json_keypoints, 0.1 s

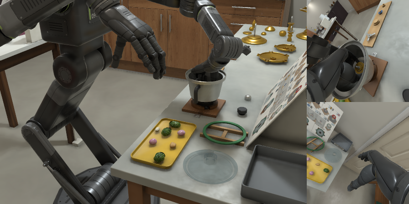R 424 -379 320, 0 0 -100, 100 0 0, 96, tips 15 -12 123, 21 106 124, 4 106 125, -13 107 122, -28 104 102. L 446 74 66, -5 -5 -100, 82 -57 -1, 26, tips 15 -18 124, 16 -74 126, 6 -45 63, -10 -43 56, -22 -42 51. Base. Camera 766 -984 584, -40 80 -46, 90 44 -3
{"right": {"points": [424.7, -379.4, 439.6, 366.4, -379.5, 319.8, 482.4, -379.3, 319.5], "thumb": [14.9, -12.0, 123.1], "index": [21.1, 105.6, 124.2], "middle": [3.9, 106.3, 125.3], "ring": [-12.5, 106.7, 121.6], "little": [-28.2, 104.4, 102.2]}, "left": {"points": [451.6, 80.5, 186.0, 465.0, 61.2, 66.0, 427.2, 87.5, 66.4], "thumb": [14.8, -18.3, 124.5], "index": [15.5, -73.6, 125.7], "middle": [6.2, -45.0, 62.6], "ring": [-9.8, -43.1, 56.0], "little": [-21.9, -41.9, 50.5]}, "base": [0.0, 0.0, 0.000]}

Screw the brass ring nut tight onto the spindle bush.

{"right": {"points": [424.7, -379.7, 439.5, 366.4, -379.7, 319.7, 482.4, -379.5, 319.4]}, "left": {"points": [448.7, 80.0, 186.0, 467.7, 65.0, 66.1, 422.3, 80.5, 66.5], "thumb": [14.6, -17.0, 124.4], "index": [15.5, -74.6, 125.7], "middle": [6.3, -45.0, 62.5], "ring": [-10.0, -43.3, 55.9], "little": [-21.6, -41.9, 50.4]}, "base": [0.0, -0.1, 0.000]}
